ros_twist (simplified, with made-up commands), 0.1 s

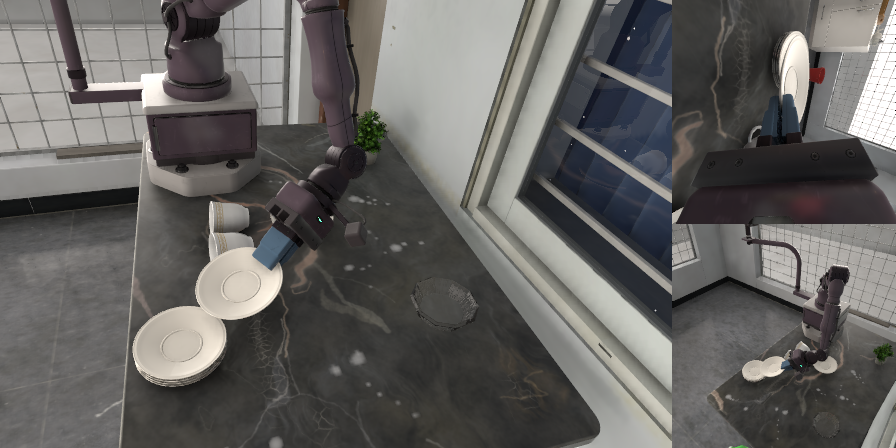R 432 43 851, 39 -72 -57, 27 -51 82, 2. Camera 911 -66 1302, -73 31 -61, 33 94 9

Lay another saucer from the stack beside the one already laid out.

twist: {linear: {x: -0.105, y: 0.210, z: -0.011}, angular: {x: 0.00, y: 0.00, z: 0.42}}
gripper: {position: 0.000}
